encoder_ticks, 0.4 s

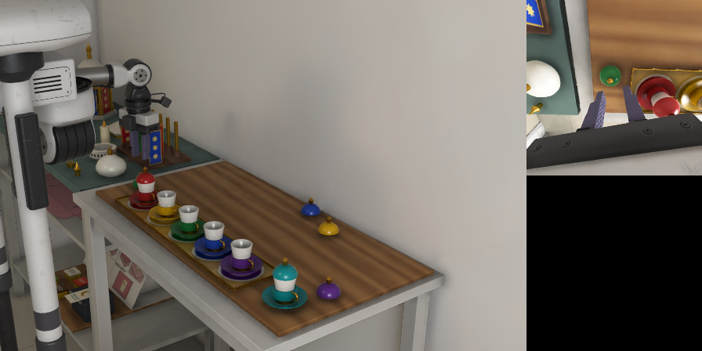R joints -99 93 90 110 87 89 155, 575 330 872, -1 0 -100, 25 -97 0, 30. Torso joints 600. Base. Camera -272 -1380 1555, 55 75 -37, 81 -59 1
917,3111,3073,3296,3032,3063,3813,30,600,0,0,2048

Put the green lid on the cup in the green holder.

920,3088,3103,3278,3064,3037,3823,30,600,0,0,2048
